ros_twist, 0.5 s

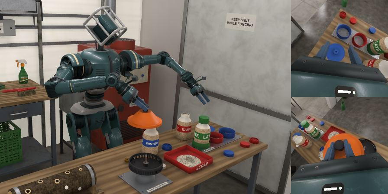R 628 -126 309, 60 54 -60, 67 -74 1, 28. L 487 541 188, 71 21 -68, 29 -96 1, 60. Base. Camera 1666 -1066 797, -71 64 -30, 65 75 6

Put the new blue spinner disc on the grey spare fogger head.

right_twist: {linear: {x: 0.000, y: 0.000, z: 0.000}, angular: {x: 0.00, y: 0.00, z: 0.00}}
right_gripper: {position: 0.000}
left_twist: {linear: {x: 0.002, y: -0.001, z: -0.058}, angular: {x: 0.00, y: 0.00, z: 0.00}}
left_gripper: {position: 0.060}
cmd_vel: {linear: {x: 0.000, y: -0.001}, angular: {z: 0.000}}
